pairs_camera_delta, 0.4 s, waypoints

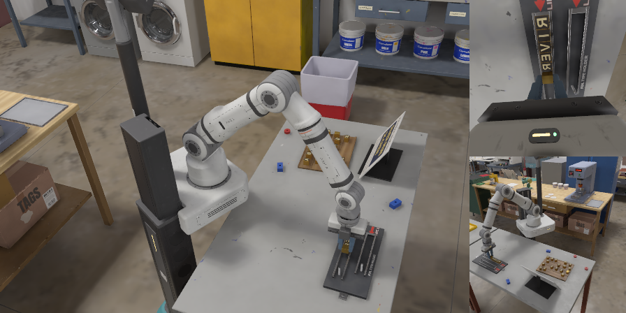R 357 289 1523, 9 79 61, 91 18 -37, 21. Base. Camera 1244, -9 -79 -61

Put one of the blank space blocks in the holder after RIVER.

position x=+0 y=+3 z=+2 grip=-10 | base forward=+0 left=+0 turn_left=+0.0
